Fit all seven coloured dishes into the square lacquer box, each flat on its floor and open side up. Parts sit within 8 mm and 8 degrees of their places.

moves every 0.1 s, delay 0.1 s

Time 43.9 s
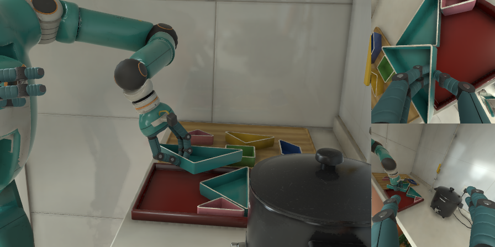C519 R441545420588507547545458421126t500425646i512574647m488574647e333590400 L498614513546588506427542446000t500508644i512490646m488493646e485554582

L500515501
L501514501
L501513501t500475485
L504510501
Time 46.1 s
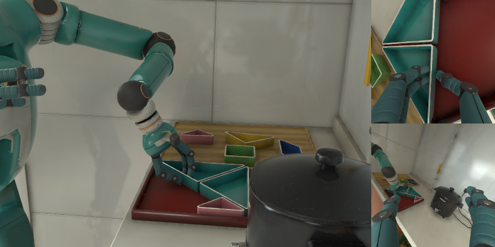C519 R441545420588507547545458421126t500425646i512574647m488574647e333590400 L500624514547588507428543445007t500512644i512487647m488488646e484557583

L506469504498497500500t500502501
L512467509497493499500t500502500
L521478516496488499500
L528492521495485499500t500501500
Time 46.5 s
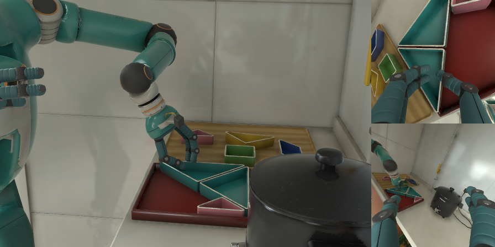C519 R441545420588506547545458421126t500425646i512574647m488574647e333590400 L504611516548588507433542439011t500514645i512487647m488486646e485550587

L532500524493483499500
L533500523493483498500
L532500523493483498500
L531500523493482498500
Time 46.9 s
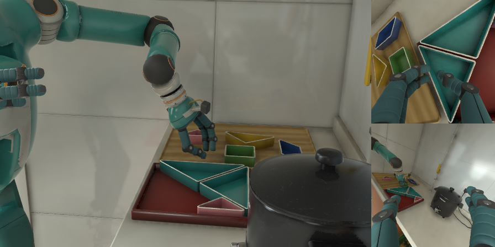C519 R441545420588507547545458421126t500425646i512574647m488574647e333590400 L518611526547588511451536421011t500515645i512487647m488486646e482547594

L532501524494482498500
L532503523494483498500
L529507521494485498500
L523510518495487498500
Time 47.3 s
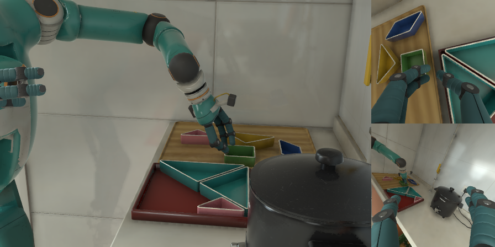C519 R441545420588507547545458421126t500425646i512574647m488574647e333590400 L531612535546588514474528408011t500515645i512487647m488486646e481547597

L515508511497492498500
L508505506498496499500
L503503502
L501501501
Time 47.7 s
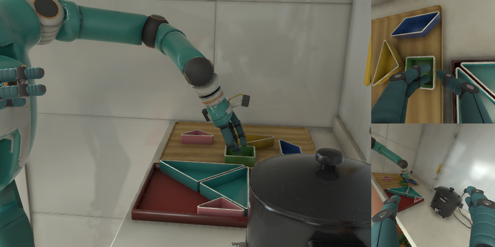C519 R441545420588507547545458421126t500425646i512574647m488574647e333590400 L537615540545588515485525404011t500515645i512487647m488486646e480548597

hold
hold
L500505500
L500511500501499500500
L500515501
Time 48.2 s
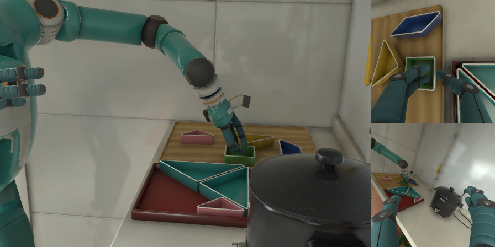C519 R441545420588507547545458421126t500425646i512574647m488574647e333590400 L537616540545588516485525404011t500515645i512487647m488486646e480549597

L501514500500499501500
L500514501500499501500
L500513501
L500508501501500500500
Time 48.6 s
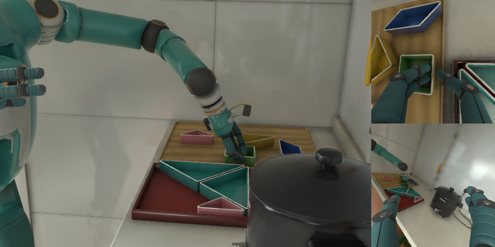C519 R441545420588507547545458421126t500425646i512574647m488574647e333590400 L537623540544588517487525404011t500515645i512487647m488486646e480552596

L500503500
hold
hold
Lt500497500i500504500m500504500
Lt500496500i500505500m500505500
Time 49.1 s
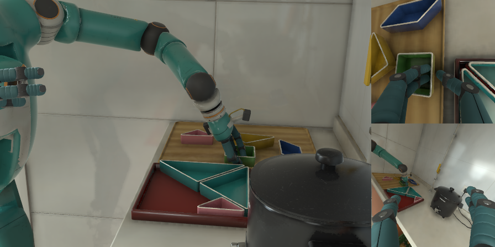C519 R441545420588507547545458421126t500425646i512574647m488574647e333590400 L537624540544588518487526404010t500514645i512487647m488487646e480553595

Lt500496500i500505500
Lt500496500i500501500m500505500
Lt500501500i500499500m500505500
Lt500501500m500505500
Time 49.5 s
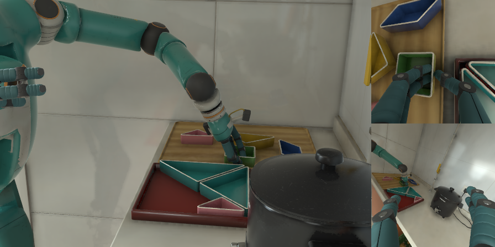C519 R441545420588507547545458421126t500425646i512574647m488574647e333590400 L537624540544588518486526404003t500511646i512489647m488492647e480553595

Lt500489495i500510496m500507496
Lt500477488i500519491m500515491
L500498500t500470481i500524487m500521487
L500488500t500472482i500523488
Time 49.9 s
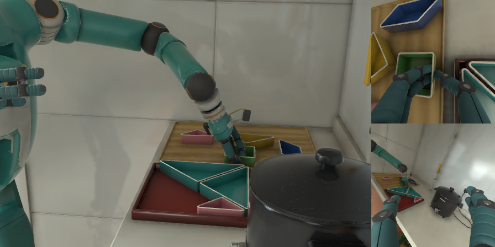C519 R441545420588507547545458421126t500425646i512574647m488574647e333590400 L537624540544588518486526404000t500508644i512492646m488494646e480553595

L500476500t500473483
L499467498
L495465493500502500500t500474484
L486473479500508500500
